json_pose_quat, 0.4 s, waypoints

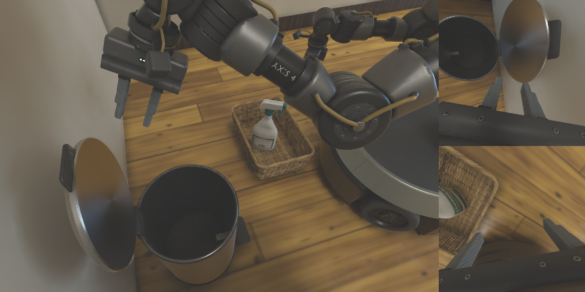R 441 -119 276, 0 0 -100, 0 -100 0, 110. L 618 609 610, 25 40 -88, 82 39 41, 35. Camera 350 792 902, 30 -52 -80, -88 -48 -2
{"right": {"position": [0.441, -0.119, 0.276], "rotation": [0.000, 1.000, 0.000, 0.000], "gripper": 0.110}, "left": {"position": [0.618, 0.609, 0.610], "rotation": [0.005, 0.496, 0.833, 0.244], "gripper": 0.035}}

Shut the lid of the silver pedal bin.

{"left": {"position": [0.627, 0.700, 0.661], "rotation": [0.027, 0.379, 0.903, 0.198]}}
